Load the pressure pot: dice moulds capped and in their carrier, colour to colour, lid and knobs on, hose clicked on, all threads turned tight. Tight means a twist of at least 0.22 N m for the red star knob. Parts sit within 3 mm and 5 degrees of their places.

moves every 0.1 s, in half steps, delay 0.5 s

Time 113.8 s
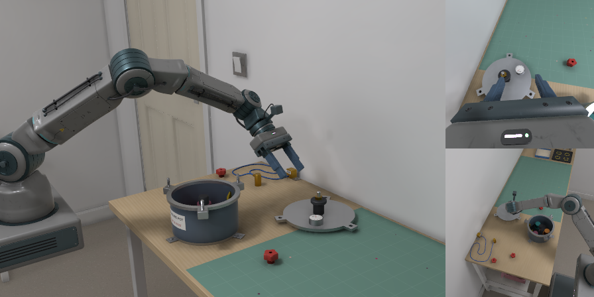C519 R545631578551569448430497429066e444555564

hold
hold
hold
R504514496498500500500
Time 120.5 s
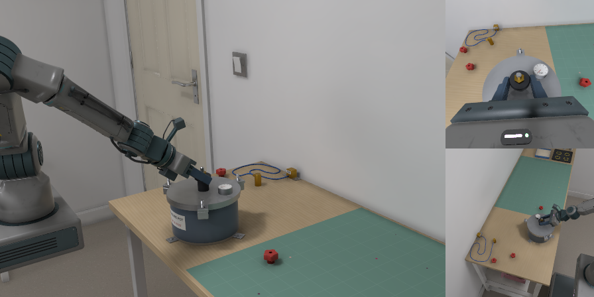C519 R482628569563564543558499418043e386538506

hold
R500500500500500500519
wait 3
R498492500498498500500
R498480502494496498500
R498470502487488491500
R498466498477478484500
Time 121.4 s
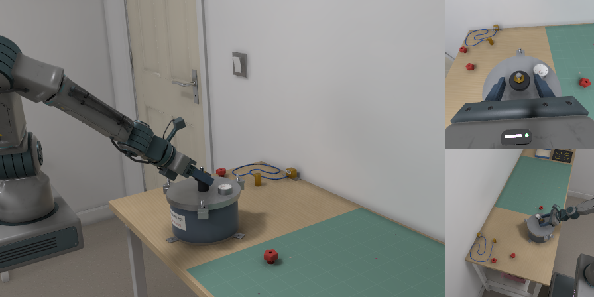C519 R482628569563564543558498418062e386538506

R498466494469468478500
R496472494464462474500
R497478492460458471500
R495480490456456469500
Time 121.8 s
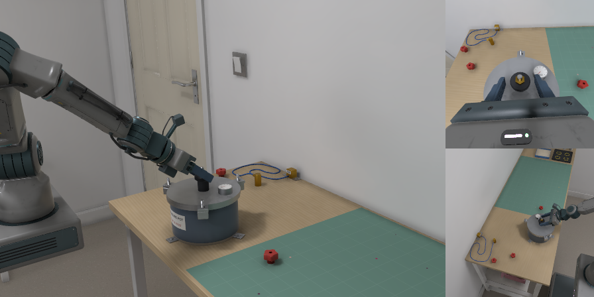C519 R482626570563564543560495420062e385536508

R495482488454454469500
R495484484454452469500
R499486480452452469500
R504486474452452471500
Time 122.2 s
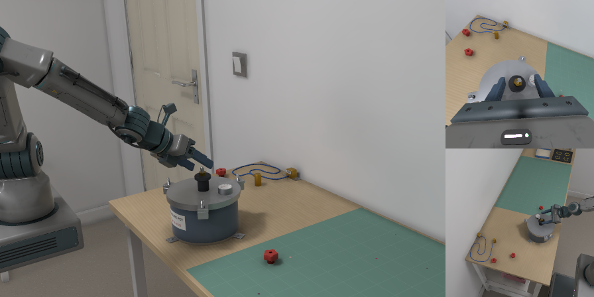C519 R481619568563564543574467441062e380531511

R508488470452452475490
R514492465451452477500
R525496458449450481500
R535500450449450487500e527522482
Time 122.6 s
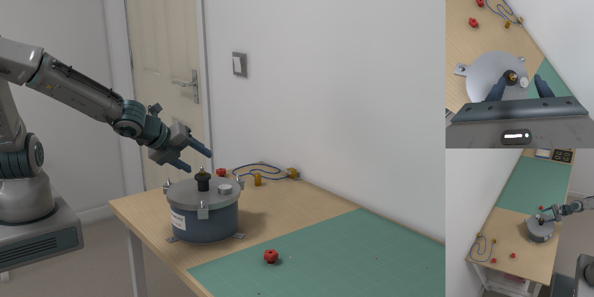C519 R480616565563565543576436485062e376531511

R548508443448452497500e549528481
R560522434448452505500e575532487
R571538430453458513500e596536498
R572552434459466521500e610542507
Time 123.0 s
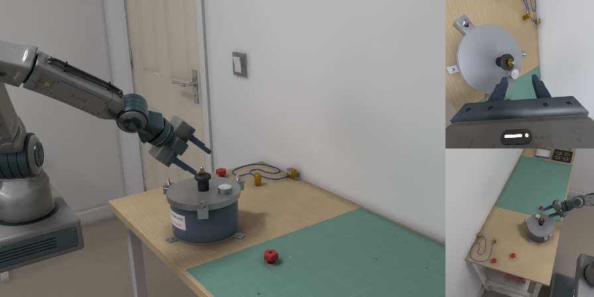C519 R483613558560569541559428536052e374532508

R570562440464476526500e617548516
R568570446468482528500e619556524
R565578452472488530500e618566532
R563582456474492530500
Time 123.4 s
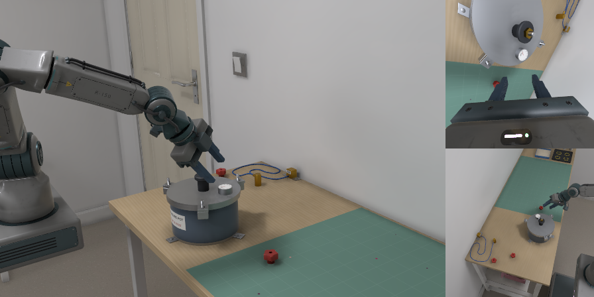C519 R494616545547583531537450578052e384538504

R557582462478496529500
R548578469482498525500
R535568478487500517500
R521550487491500509500
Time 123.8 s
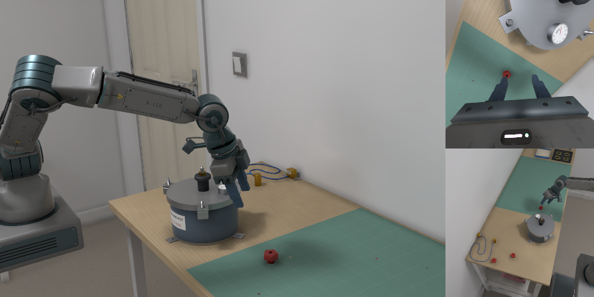C519 R508630532524596515528478593052e408549506

R508528495496500504500
R502510498
hold
hold
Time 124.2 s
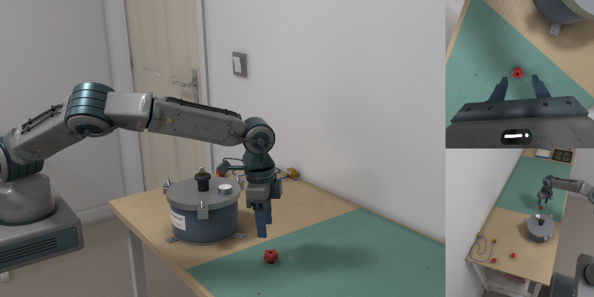C519 R520646524504600501527498596052e430565515

R500516500498502500500
R500534500e506520494
R502546500
R500544498
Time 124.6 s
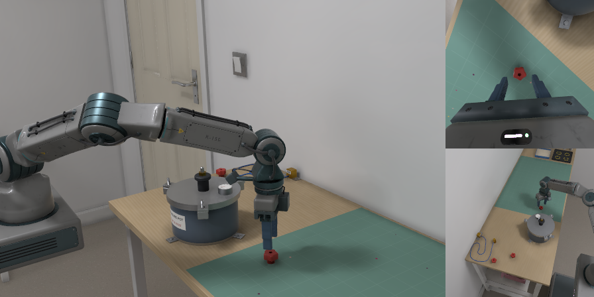C519 R522652522501600499527501596052e436571518

R500534500500500502500
R500520502
R500508500
R498502498500500498476
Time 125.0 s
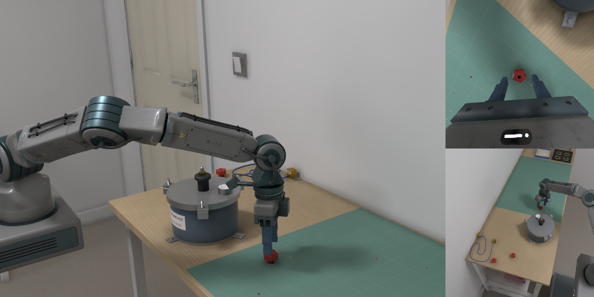C519 R522656522501600498528502596052e437573518

hold
R500500500
hold
R500498502
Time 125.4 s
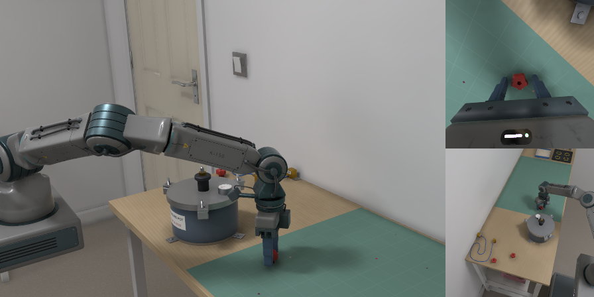C519 R522663522500600498528502596052e438577518

R500488500500500500493
R498474500500498500504
R494458504500490500500
R485446509500478500500
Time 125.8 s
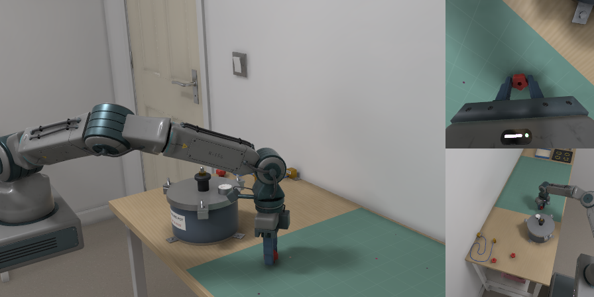C519 R522663522501600498528502596034e438577517

R471440516500454502500e471460486
R459440521500432502500e463458478
R454444523500422502500e459458477
R454450525500420500500e459462479
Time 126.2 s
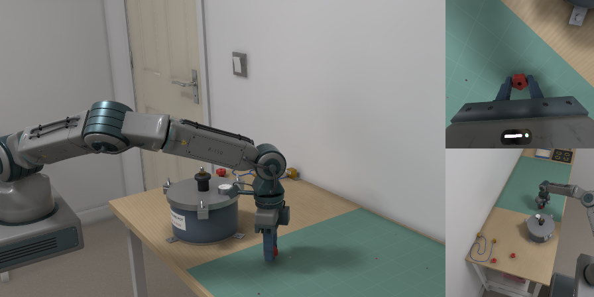C519 R521659522501600498526502596034e437576518

R454454525500420500500e459466479
R452458523500420502500e461470481
R454460523502420502500e465476482
R454464525502420502500e465480482
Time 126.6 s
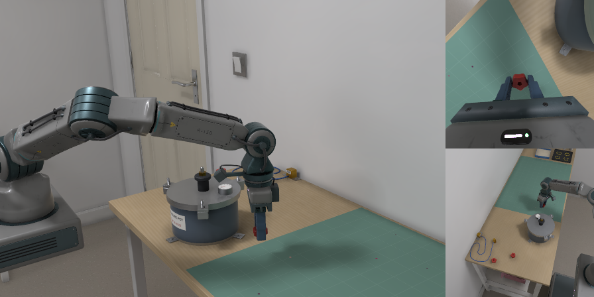C519 R515647526500600498488503599034e432567515

R454464523500418502500e465482482
R454464523500418500500e467484482
R452466525500420500500e467488482
R450468527500420502500e467490482
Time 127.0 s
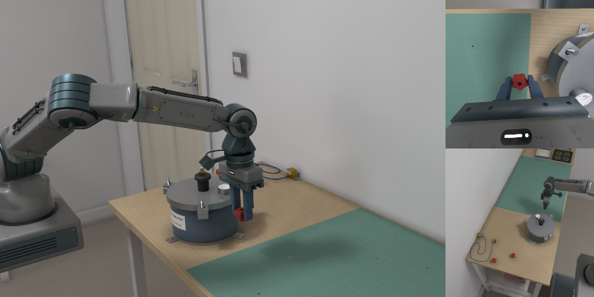C519 R505637531501600498435502576034e423559511

R450470527500420502500e469492482
R450474527500422502500e469494480
R454484525502430500500e473500482
R461494522502442500500e479504483
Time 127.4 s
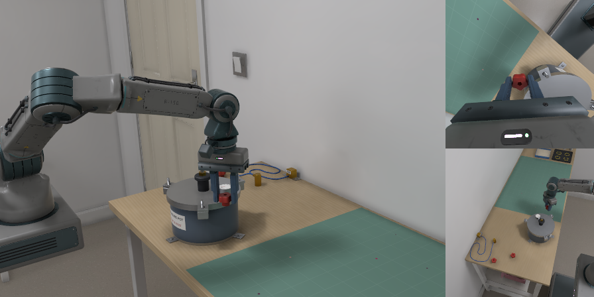C519 R495630536501600498403501525034e415555507

R473506514500462502500e491508487
R486514507500478502500
R496512504
hold
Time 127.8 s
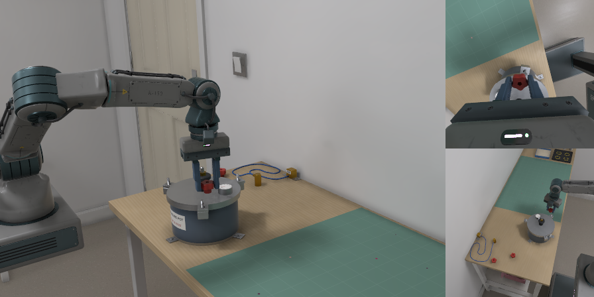C519 R485624542500600498405500468034e408553503

R500500500
hold
R500500498
R509502489
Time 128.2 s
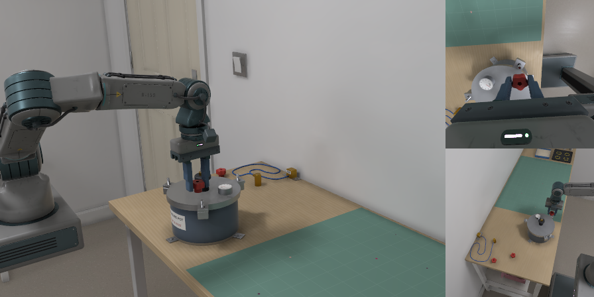C519 R480626545500600498417499445034e406555500

R516504477
R513512481
R507516490
R502512498
hold
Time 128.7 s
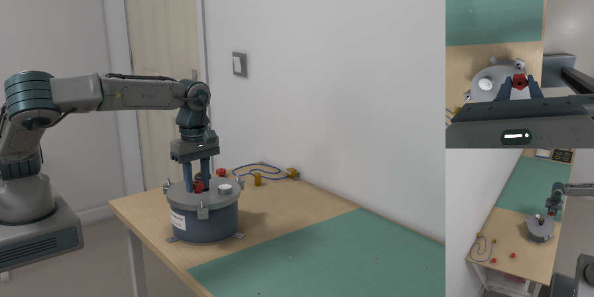C519 R480626545500600498417499445034e406555500

hold
hold
hold
R500500498
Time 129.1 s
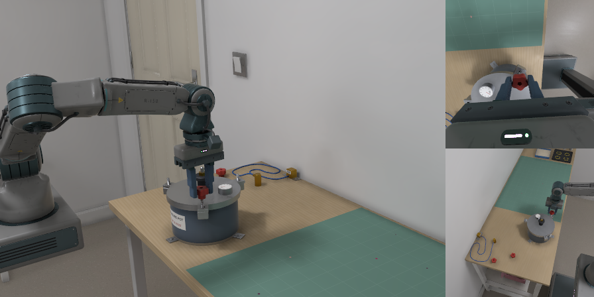C519 R482628541500600499416499445034e407557499

R500504498
R500508498
R500510500
R500510500
R500510500
R500510500
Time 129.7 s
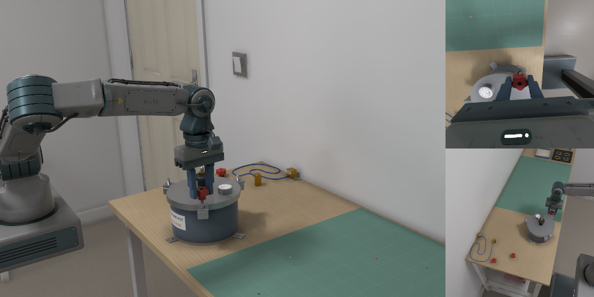C519 R482629541500600498416499445034e407557499

R500510500
R500510500
R500508500
hold
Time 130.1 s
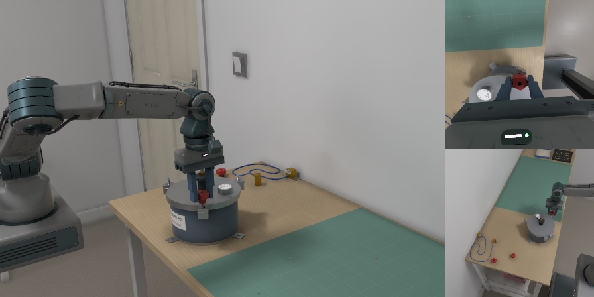C519 R482631541500600498416499445034e407558499

hold
R502502502500532498492e498494504
R502502502500568498500
R502502502500596500500e497470520
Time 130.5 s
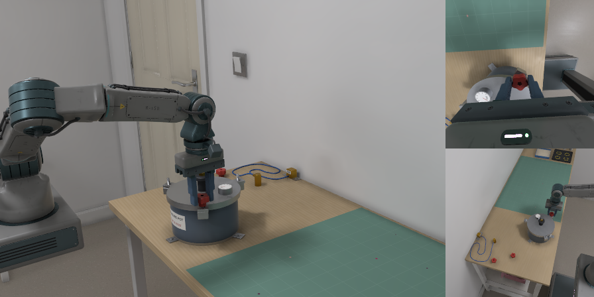C519 R482633541500600498416499445034e407558499

R500502502500612500500
R500502502500618498500e494460530
R500502502500618500500
R500502502500618500500e498460534
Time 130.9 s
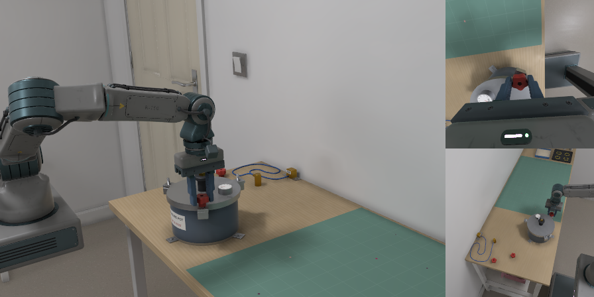C519 R482633541500600498409499459034e407558499

R500502502498618500500
R500502502500618500500e500462538
R500502502500618500500
R500502502498618500500e501468542
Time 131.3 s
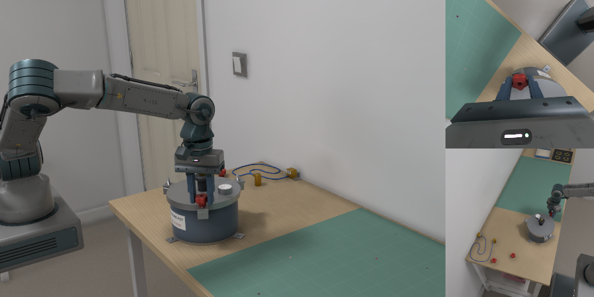C519 R482633541500600499407501538033e406550504

R500502502498618500500
R500502502500618500500e501470544
R500502502500618500500
R500502502500618500500e503476542
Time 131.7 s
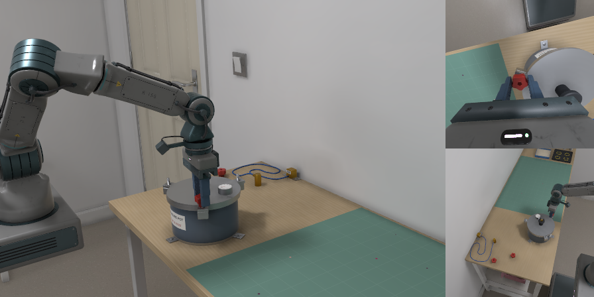C519 R482633541500600499469501595033e406542512

R500502502500618500500
R502502502500618500500e505482540
R502502502498618500500
R502502502500618500500e506486536
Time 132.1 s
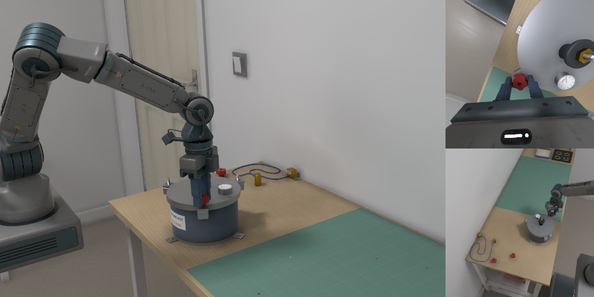C519 R482633540500600498553501585033e406535521

R502502502500618500500
R502502502500618500500e506488534
R502502502500618500500
R502502502500618500500e504492530
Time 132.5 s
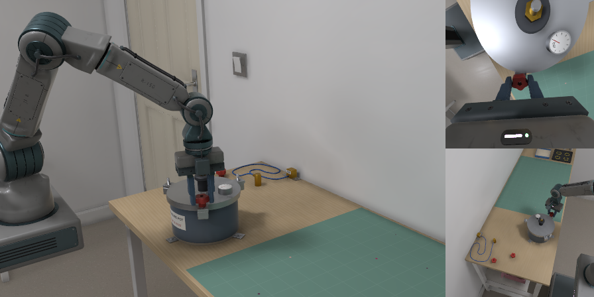C519 R482633540500600498599500514033e407530530

R500502502500612500500e507492543
R502502502500588500500e509490551
R500502502500564500500e510492557
R500502502500550500500e515494571
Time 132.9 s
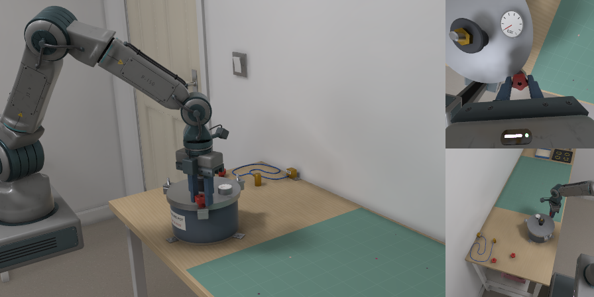C519 R482633540500600498574499433033e408527538

R500502502500546500500e520498589
R500502502500546500500e524506598
R500502502500548500500e526516602
R500504502500548500500e529524604
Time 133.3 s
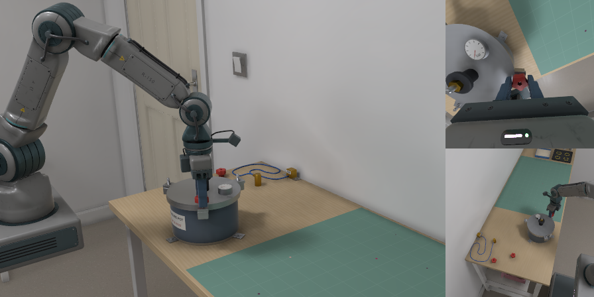C519 R482633540500600499511499401033e409525547

R500502502500546500500e533534606
R500502502500510500500e529534586
R500500502500458500511e512516537
R500502502500414500500
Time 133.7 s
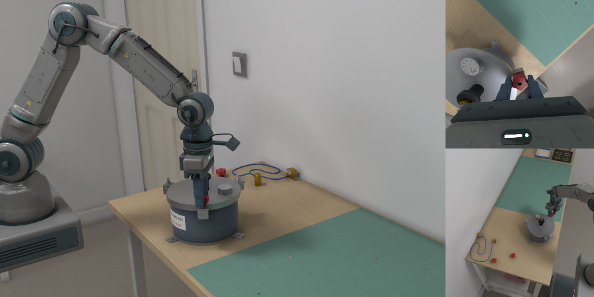C519 R482632541500600499475499403033e413525565

R500502498500390500500
R500502498500382500500
R500500500500380500500
R500500500500380500500
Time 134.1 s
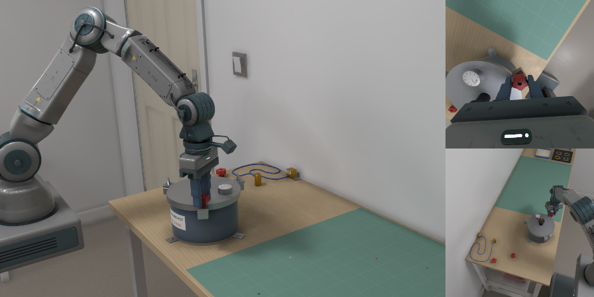C519 R481632541500600499459499409036e419531585

R500500500500380500500
R500500500500380500500
R500500500500380500500
R500500500500380500500
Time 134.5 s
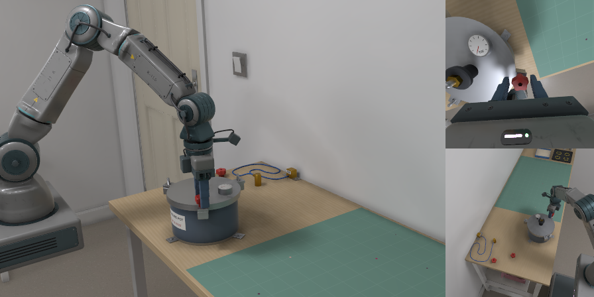C519 R482633541500600499537499407044e418529581

R500500500500380500500
R498500500500380500500
R500500500500382500500
R500500500500382500500
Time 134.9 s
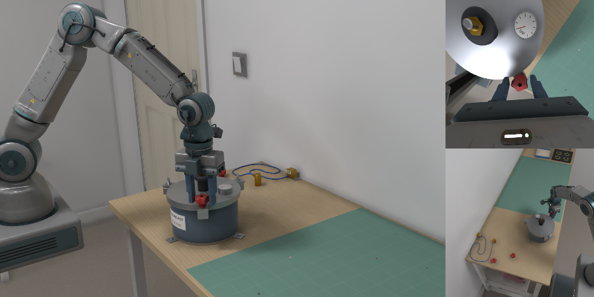C519 R482633541500600499595500470044e415526574

R500500500500380500500
R500500500500380500500
R500500500498380500500
R500500500498380500500
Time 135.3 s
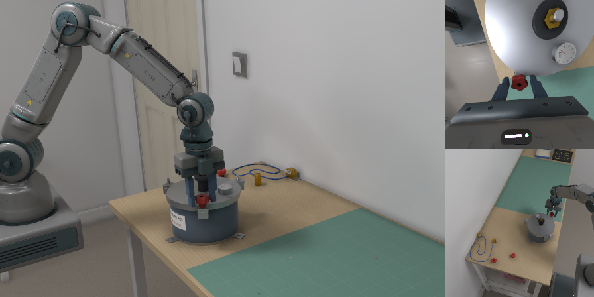C519 R482633541500600499583500555044e414525567

R498500500500380502500
R500500500500380502500
R500500500500380500500
R500500500500380500500
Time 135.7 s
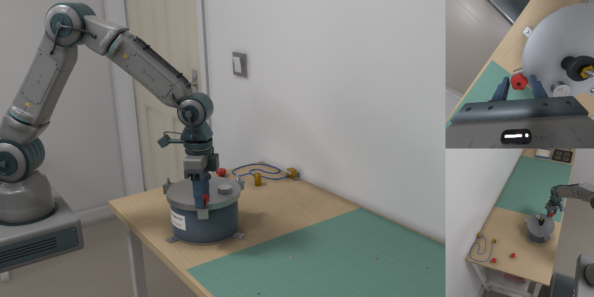C519 R482633541500600499510501599044e412524561

R500500500500380500500
R500500500500380500500
R500500500500380500500e494504464
R498500500500392500500
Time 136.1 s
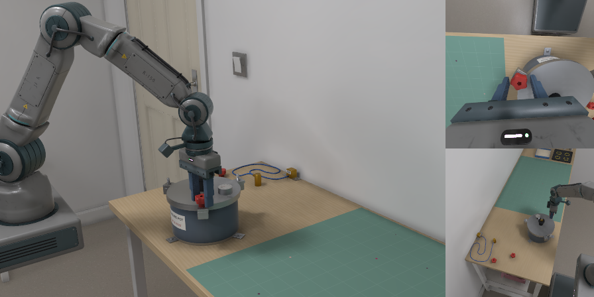C519 R482633541500600498429501571044e411524556

R500500498500408500500
R500500500500440500500
R500500502500476500500
hold
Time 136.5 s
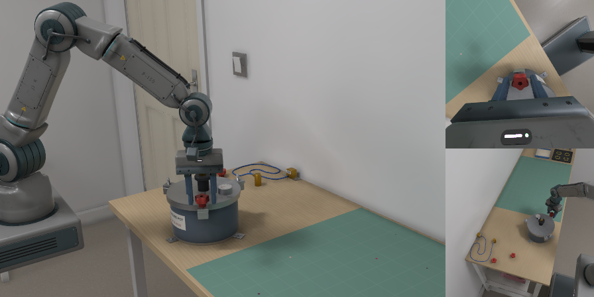C519 R482633541500600498401500490044e410525550

hold
R500500500500534500483
R500500500500568500500
R502500500500596500500
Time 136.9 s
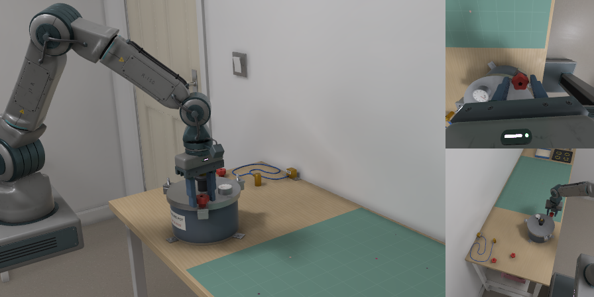C519 R482633541500600498422499438044e409526544

R502500500500610500500
R502500500500618500492
R502500500500618498500
R500500502500618498500
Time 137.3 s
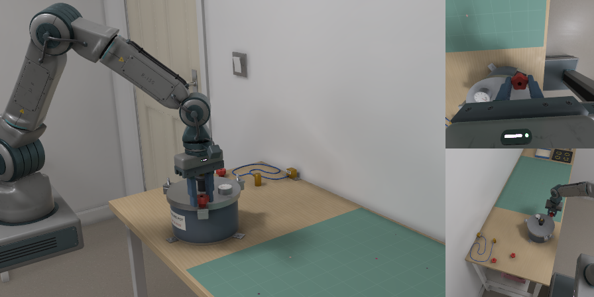C519 R482633541500600498413499451034e409525545

R500500502500618500500
R500500502500618500500
R500500502500618498500
R500500502500618498500
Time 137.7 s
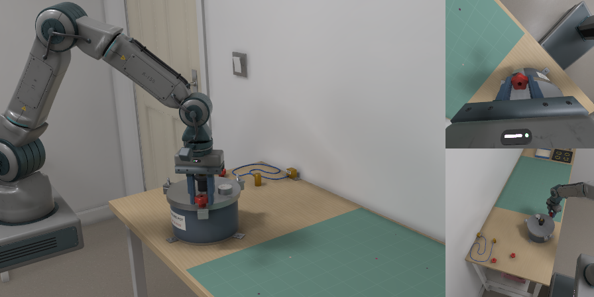C519 R482633541500600499404500529034e410525551

R500500502500618500500
R500500502500618500500
R500500502500618500500
R500500502500618500500
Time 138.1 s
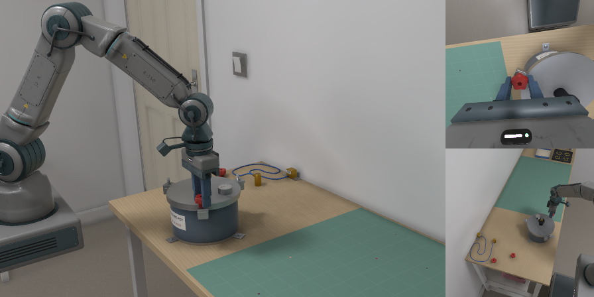C519 R482633541500600499461501592033e411524557

R500500504500618500500
R500500504500618500500
R500500504500618500500e504504524
R502500504500618500500
